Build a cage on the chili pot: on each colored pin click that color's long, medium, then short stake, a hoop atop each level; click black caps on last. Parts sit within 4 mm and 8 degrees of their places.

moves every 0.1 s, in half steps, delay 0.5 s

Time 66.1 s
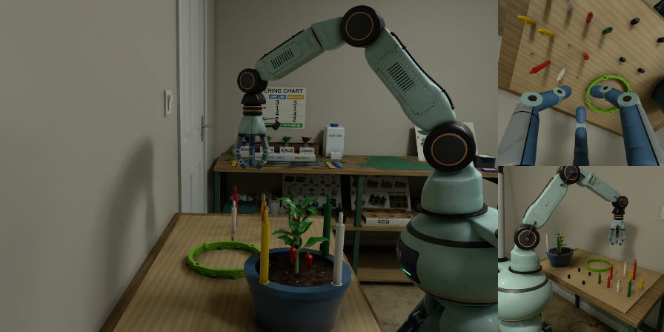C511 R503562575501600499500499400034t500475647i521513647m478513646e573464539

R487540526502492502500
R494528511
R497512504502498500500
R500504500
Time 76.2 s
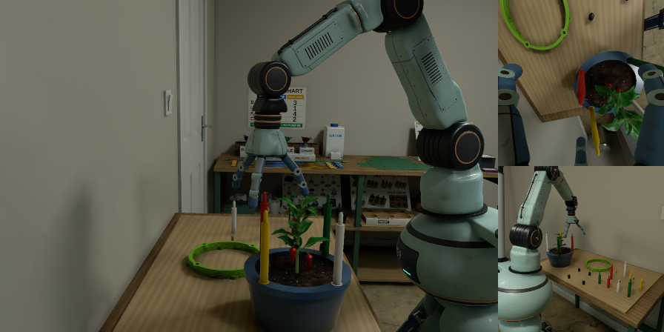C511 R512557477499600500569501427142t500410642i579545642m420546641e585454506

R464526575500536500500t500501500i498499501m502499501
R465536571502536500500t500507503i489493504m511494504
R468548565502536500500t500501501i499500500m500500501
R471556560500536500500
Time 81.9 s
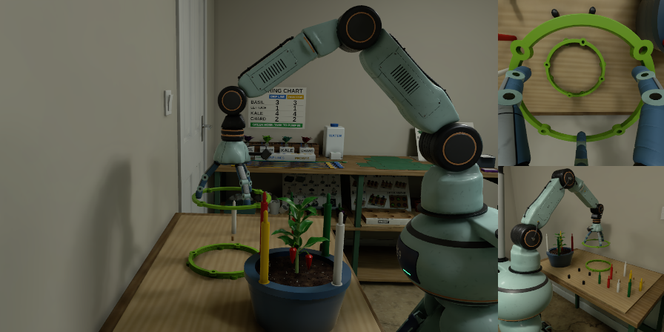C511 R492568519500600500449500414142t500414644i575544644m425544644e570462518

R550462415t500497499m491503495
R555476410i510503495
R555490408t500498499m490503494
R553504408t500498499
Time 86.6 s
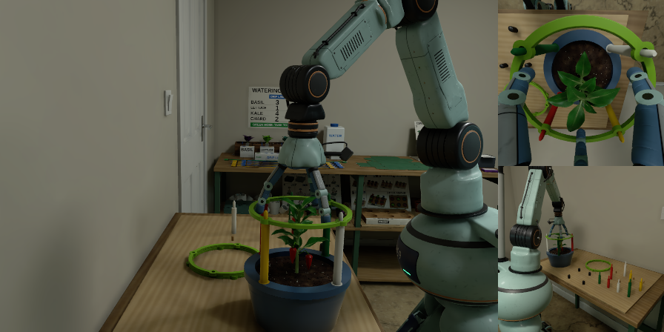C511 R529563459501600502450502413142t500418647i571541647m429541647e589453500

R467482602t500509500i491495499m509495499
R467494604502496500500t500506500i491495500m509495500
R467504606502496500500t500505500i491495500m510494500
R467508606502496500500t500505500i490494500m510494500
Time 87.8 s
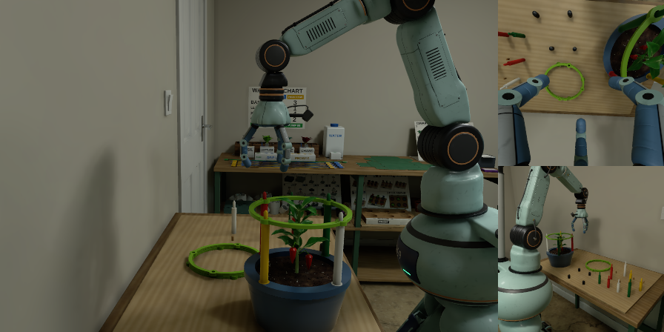C511 R514548510501600500455500411091t500441647i545526647m457525647e591450516

R470540600502496502500t500512500i490494500m505497500
R468542598502496502500t500513500i495497500m505497500
R468546596502496500500t500513500i497498500
R471550594502494500500t500505498i492495497m509495497
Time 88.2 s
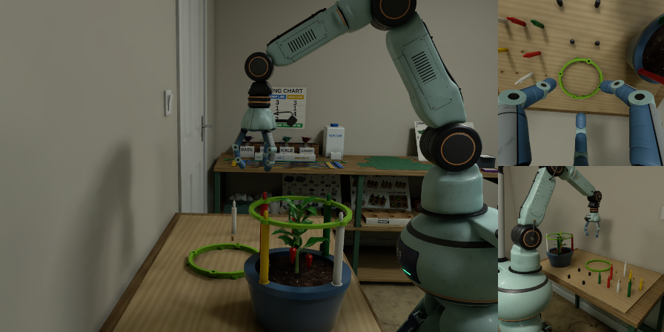C511 R507555533501600500458500409065t500453647i533519647m469518647e582454523

R471554592t500504500i499499500m501499500
R472558588502496502500t500502500
R473564581500496502500i503502501
R478566567
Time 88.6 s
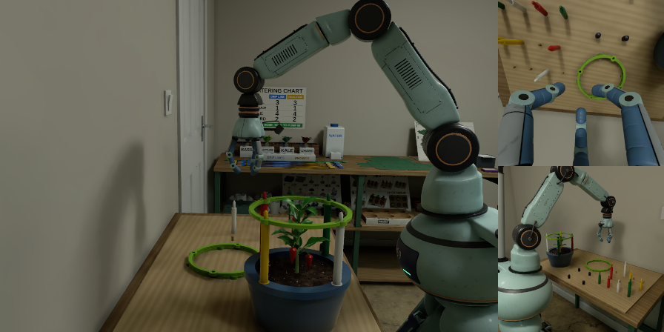C511 R500563555501600500461500408041t500468647i523513647m477514647e572463533

R483564548502498500500
R489552526
R496530509
hold
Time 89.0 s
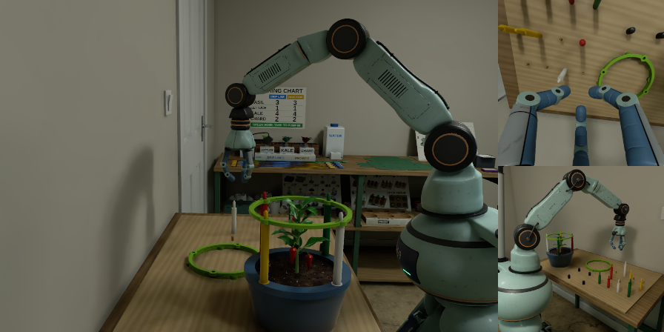C511 R494575575501600499464500407033t500474647i521512647m479512647e563475544

hold
hold
R498516500
R498536500
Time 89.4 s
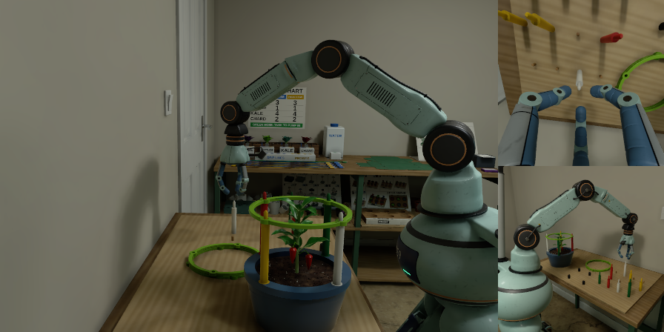C511 R491586584501600499465500406034t500475647i522512647m479512647e558483549

R500552500
R500562500t500501500i499499500m502499500
R500554500t500504499i494497498m506497498
R500538500t500505500i495497500m505498500
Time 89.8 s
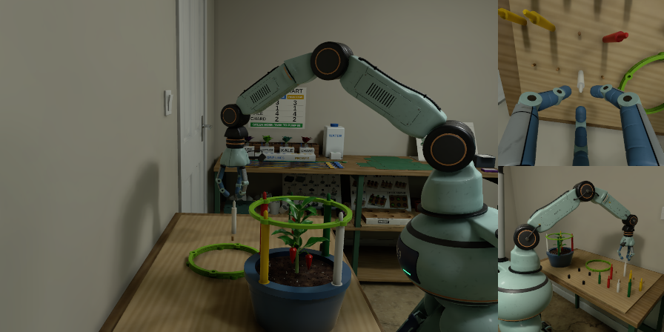C511 R491588584500600500465500406034t500475647i522513647m479512647e558484549

R500520500t500510500i491495500m504498500
R500508500t500504501i497498501m503498501
Rt500505500i496498500m504497500
R500500500t500501499i498499499m501499499
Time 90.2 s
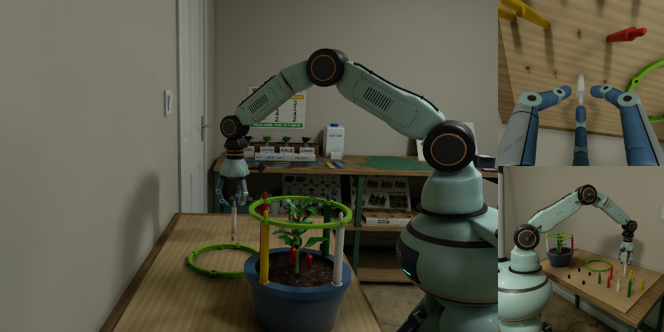C511 R491598584501600500465500406034t500475647i522512647m479512647e555488550

Rt500508496i490494495m509495495
Rt500501500i499499500m501500500
Rt500506498i492496496m508495496
Rt500512494i485491491m516491491
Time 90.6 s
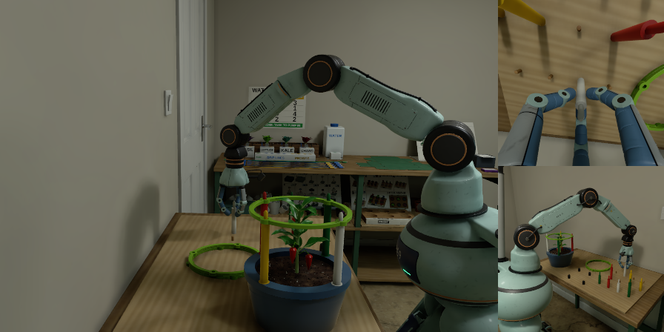C511 R491604584500600500466500406018t500483647i514508647m484509647e554491551

Rt500517491i479488486m522488486
Rt500515492i481489488m519489488
R500496500t500513493i483490489m518490489
R500482500i483491489m517490489
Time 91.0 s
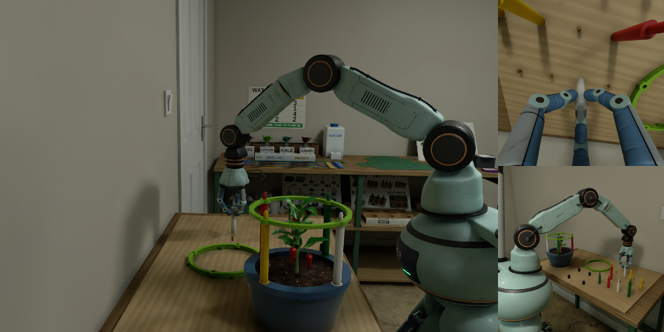C511 R491604584500600500466500406013t500486646i512507646m487507646e554491551

R503462496t500512494i484491490m516491490
R510440477
R516422456i485492491m515491491
R521420439i484492490m516490490
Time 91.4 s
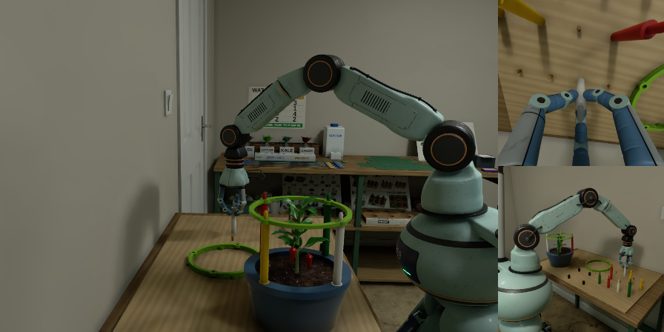C511 R491604584500600500465500406010t500487645i511506645m488507645e554491551

R525424427t500513493i483491489
R528430422
R531432418498498500500
R532436414
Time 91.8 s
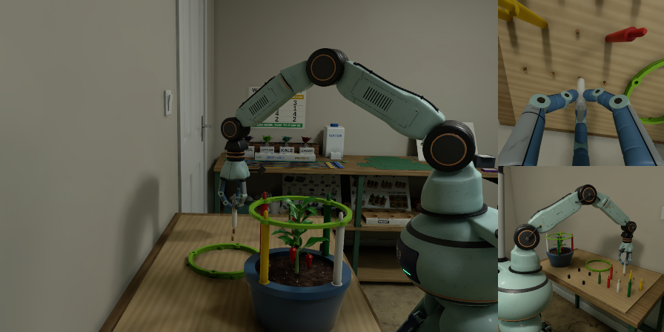C511 R492593581500600500466500406010t500487645i511506645m488507645e558481547

R532438414
R532440414498498498500
R532442412
R532444410498498498500i484491490
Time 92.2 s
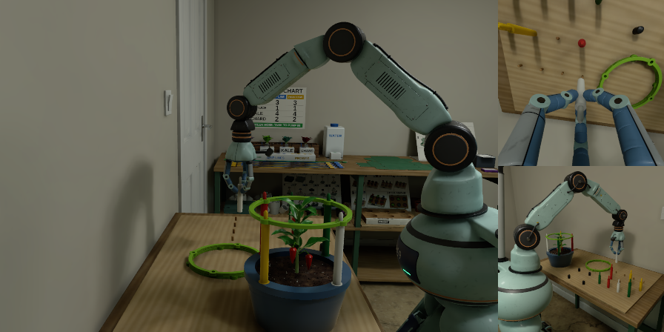C511 R497579567500600501466500406010t500487645i511506645m488506645e565470539

R533444408
R533446408498498500500
R533450408
R535452409498498498500
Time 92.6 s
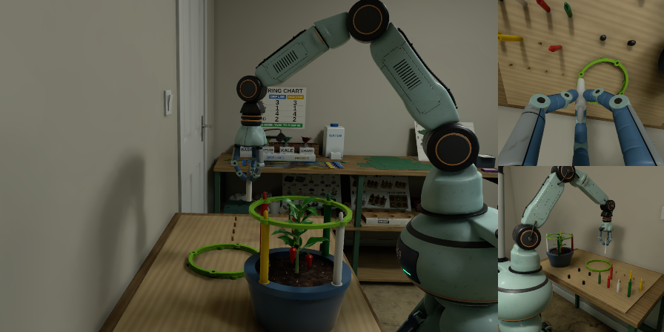C511 R505563546499600500467500406010t500487645i511506645m488506645e580456526

R535452407
R533454404498498498500
R533456404
R534458402498498500500
